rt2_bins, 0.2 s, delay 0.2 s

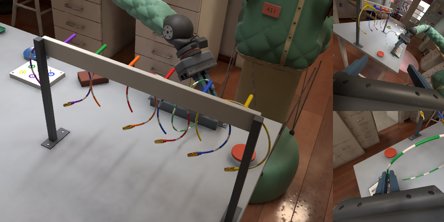R 690 -85 881, 35 69 -63, 91 -42 4, 8. L 698 307 1022, 17 -91 -37, -95 -25 18, 110. Camera 1531 101 1494, -73 -27 -62, -40 91 8

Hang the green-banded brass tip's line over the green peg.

0 141 113 137 117 118 103 255 128 128 128 128 128 128 0
